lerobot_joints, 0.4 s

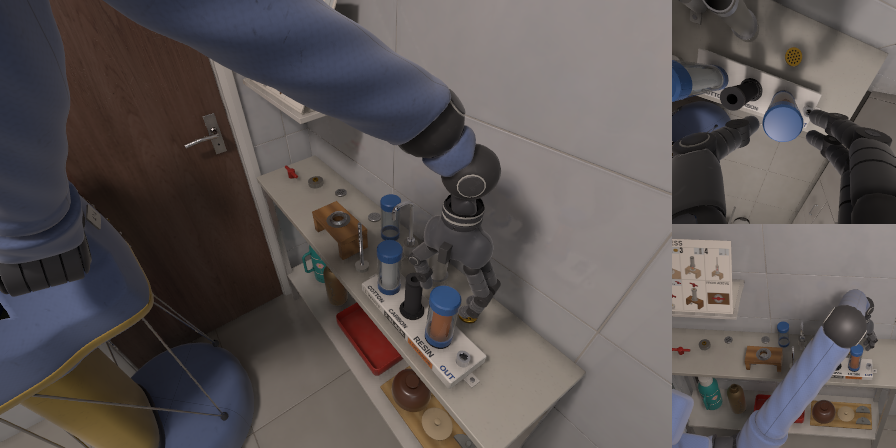R joints -18 147 -24 103 -29 41 -152, 609 -720 188, 0 0 -100, 13 -99 0, 64, tips 0 -44 177, 15 43 179, -15 42 178. Torso joints 545. Base. Camera 227 -919 716, 45 62 -65, 76 -65 -9
{"j1.pos": -17.8, "j2.pos": 147.0, "j3.pos": -23.5, "j4.pos": 103.1, "j5.pos": -28.6, "j6.pos": 41.4, "j7.pos": -152.0, "grip.pos": 42, "thumb_x.pos": 0.0, "thumb_y.pos": -44.5, "thumb_z.pos": 176.9, "index_x.pos": 15.2, "index_y.pos": 42.7, "index_z.pos": 178.6, "middle_x.pos": -15.2, "middle_y.pos": 42.1, "middle_z.pos": 178.1, "t1.pos": 544.8, "forward.pos": 0.0, "left.pos": 0.0, "turn_left.pos": 0.0}

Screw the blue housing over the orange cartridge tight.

{"j1.pos": -17.9, "j2.pos": 145.4, "j3.pos": -22.3, "j4.pos": 103.1, "j5.pos": -30.6, "j6.pos": 40.3, "j7.pos": -163.2, "grip.pos": 42, "thumb_x.pos": 0.0, "thumb_y.pos": -44.2, "thumb_z.pos": 176.9, "index_x.pos": 15.2, "index_y.pos": 42.7, "index_z.pos": 178.6, "middle_x.pos": -15.2, "middle_y.pos": 42.4, "middle_z.pos": 178.1, "t1.pos": 544.9, "forward.pos": 0.1, "left.pos": 0.0, "turn_left.pos": 0.0}
